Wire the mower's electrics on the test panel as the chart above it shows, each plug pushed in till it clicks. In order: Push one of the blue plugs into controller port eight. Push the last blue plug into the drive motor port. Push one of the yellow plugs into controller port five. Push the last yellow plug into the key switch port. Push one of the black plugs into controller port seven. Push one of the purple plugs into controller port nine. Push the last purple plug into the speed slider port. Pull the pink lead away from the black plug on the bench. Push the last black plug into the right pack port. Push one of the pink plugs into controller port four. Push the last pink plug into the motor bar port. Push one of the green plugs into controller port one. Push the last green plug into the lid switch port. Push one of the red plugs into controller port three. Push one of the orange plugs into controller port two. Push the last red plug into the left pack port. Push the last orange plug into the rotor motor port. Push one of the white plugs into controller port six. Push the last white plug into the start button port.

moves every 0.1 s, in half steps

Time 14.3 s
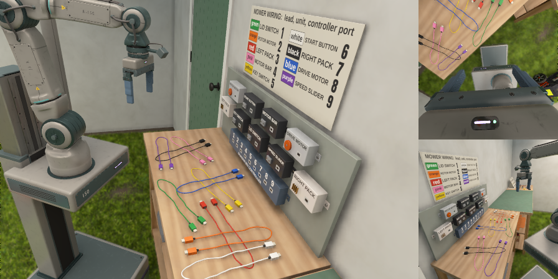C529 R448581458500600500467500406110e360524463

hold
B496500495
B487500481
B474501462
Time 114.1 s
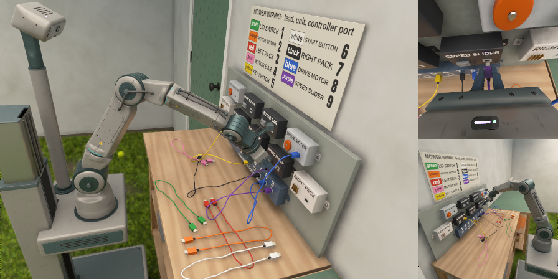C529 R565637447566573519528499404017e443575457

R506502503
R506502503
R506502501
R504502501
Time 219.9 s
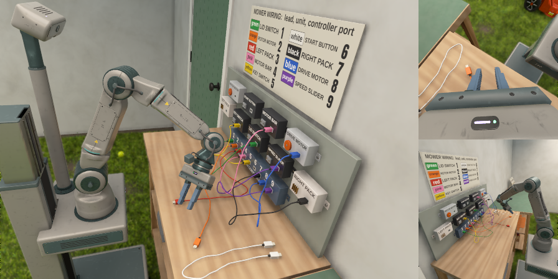C529 R488659419463581454423501563030e433570458

R458518627512564488500
R469526623510558489500
R482530598507540493500
R494528570505520497500
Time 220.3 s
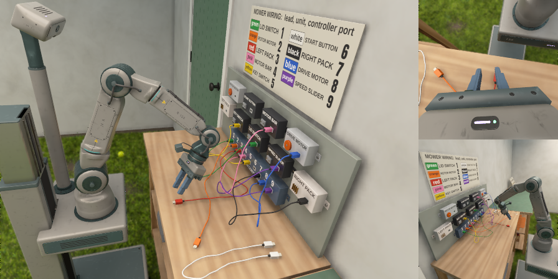C529 R481663440456586474450501586030e431569461

R499518536502508498500
R500508514
hold
hold
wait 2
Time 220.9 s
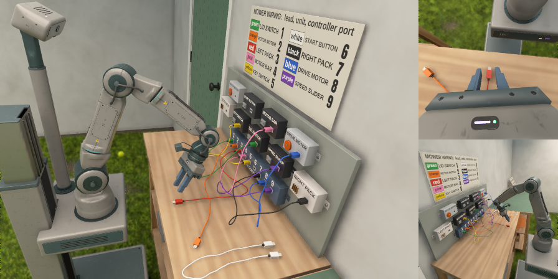C529 R481666447456587477455500589030e432570462

hold
R506520501500500500503
R510542503500502500500
R509562505500504500500
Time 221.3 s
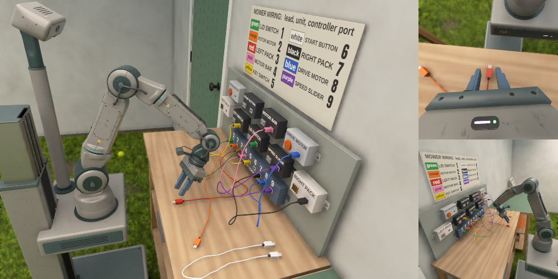C529 R482670447455587477455500589033e435571463

R506566503
R502556500
R500542500
R500522500
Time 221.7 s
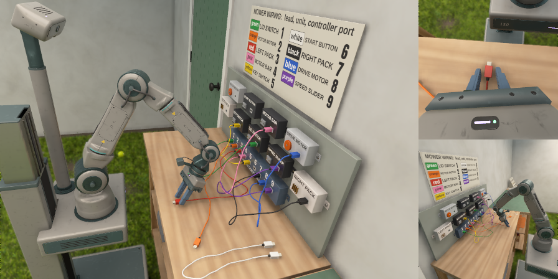C529 R483683448455587478456500590033e442575466

hold
hold
hold
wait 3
R500500500500500500467
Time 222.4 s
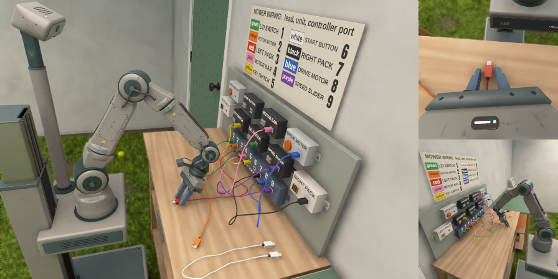C529 R483683448455587478456500590033e442575466

hold
hold
hold
R496488499
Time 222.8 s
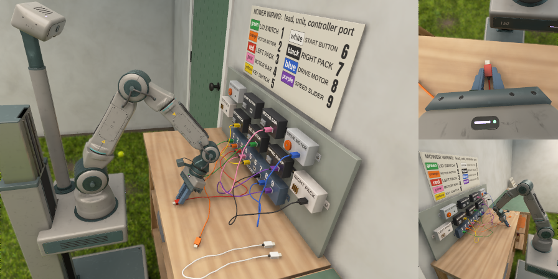C529 R483683448455587478456500590017e442575466

R492466499
R486436502500494500500
R477410509502484500500
R470398524502466502500
